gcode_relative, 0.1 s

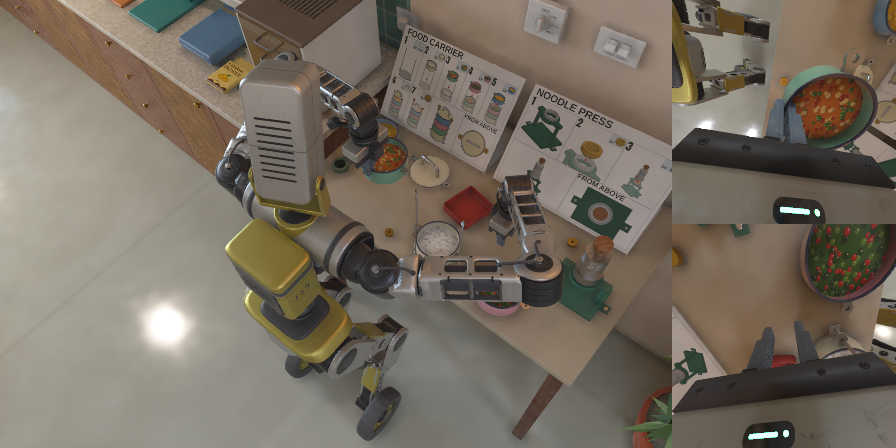R 422 -313 98, -1 0 -100, -100 6 1, 29. L 286 17 282, 0 1 -100, 100 -6 0, 4. Base. Camera -308 -586 1341, 33 44 -83, 65 -75 -14

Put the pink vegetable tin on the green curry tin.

T1 G91 G1 X-5.9 Y-7.6 Z-0.1 A0.1 B0.0 C0.2 S28.9
T2 G91 G1 X-1.5 Y-21.2 Z1.1 A0.0 B0.0 C0.0 S0.0
